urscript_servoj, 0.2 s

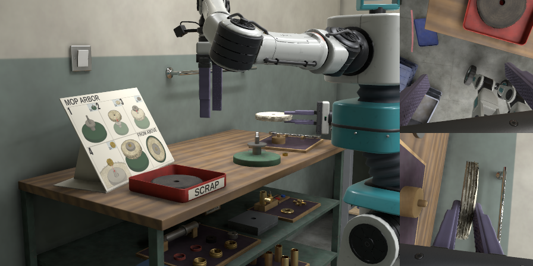R joints 18 46 -13 62 149 -47 -15, 630 -391 945, 82 57 0, 0 0 100, 22. L joints 129 88 -104 126 -74 109 -108, 305 383 1074, 0 0 -100, 53 -85 0, 128. Torso joints 392. Base. Camera -555 1259 1227, 71 -69 -17, -70 -72 -1
servoj([0.3083, 0.8087, -0.2314, 1.0780, 2.6023, -0.8272, -0.2579]) # right
rq_move(212) # right
servoj([2.2428, 1.5369, -1.8184, 2.1966, -1.2976, 1.8956, -1.8787]) # left
rq_move(0) # left
set_torso([0.392])
set_base([0.000, 0.000, 0.0000])

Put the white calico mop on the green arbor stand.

servoj([0.2509, 0.8459, -0.2049, 1.0962, 2.6643, -0.8276, -0.2928]) # right
rq_move(255) # right
servoj([2.2403, 1.5261, -1.8201, 2.1915, -1.2968, 1.8895, -1.8752]) # left
set_base([0.000, 0.000, 0.0251])
